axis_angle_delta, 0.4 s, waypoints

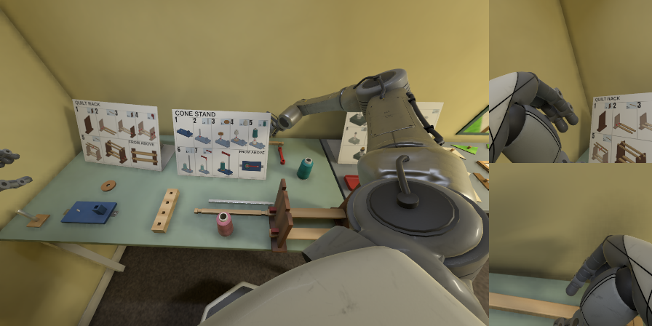R 705 -510 48, 22 39 -89, 69 -71 -15, 18, tips 15 27 134, 16 74 135, 7 47 80, -11 44 71. L 632 306 325, 63 -28 -73, -78 -24 -58, 45, tips 14 -20 134, 25 -81 135, 7 -81 135, -11 -82 132. Base. Head -30 47. Camera 124 -41 635, 59 -34 -73, -50 -87 0

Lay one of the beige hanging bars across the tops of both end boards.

right position: 1.5 1.7 -0.3; rotation: -0.44 -0.43 0.79 13.5; thumb: 0.0 0.0 0.0; index: -0.1 0.0 0.0; middle: 0.0 0.0 0.0; ring: 0.0 0.0 0.0
left position: 0.0 0.0 0.0; gripper: 4.5; thumb: 0.0 0.0 0.0; index: 0.0 0.0 0.0; middle: 0.0 -0.1 0.0
base: 0.0 0.0 0.0
